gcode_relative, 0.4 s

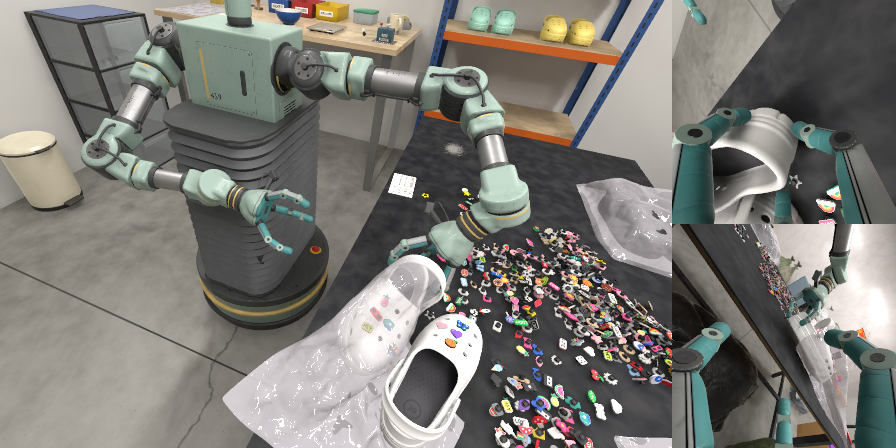R 298 311 70, -4 99 -14, 86 11 50, 121, tips 0 -74 147, 50 29 147, -63 37 147. L 321 590 51, 21 -52 -83, -95 9 -30, 65, tips 0 19 147, 44 -24 146, -45 -28 146. Camera 847 579 583, -73 -24 -64, -36 93 7

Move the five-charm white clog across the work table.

T1 G91 G1 X0.0 Y0.0 Z0.0 A0.0 B0.0 C0.0 S121.0
T2 G91 G1 X-20.8 Y3.6 Z0.3 A-0.7 B0.2 C-0.1 S50.3
